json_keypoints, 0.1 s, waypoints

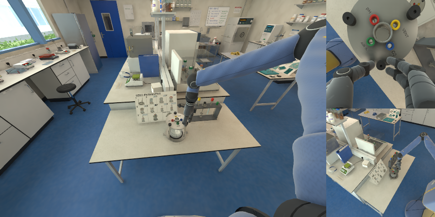R 702 -268 1004, 0 -1 -100, 79 -61 0, 29, tips 0 -27 176, 15 25 178, -15 25 178. Base. Camera 142 -17 1641, 76 -9 -65, -12 -99 0
{"arm": {"points": [702.1, -267.2, 1123.7, 682.5, -253.0, 1003.7, 721.5, -282.8, 1003.8], "thumb": [0.0, -26.7, 176.3], "index": [15.2, 25.2, 178.3], "middle": [-15.2, 24.6, 177.6]}, "base": [0.0, 0.0, 0.000]}

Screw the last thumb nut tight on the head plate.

{"arm": {"points": [702.5, -266.8, 1124.3, 682.9, -252.9, 1004.3, 721.8, -281.8, 1004.4], "thumb": [0.0, -27.1, 176.2], "index": [15.2, 25.1, 178.4], "middle": [-15.2, 24.5, 177.7]}}
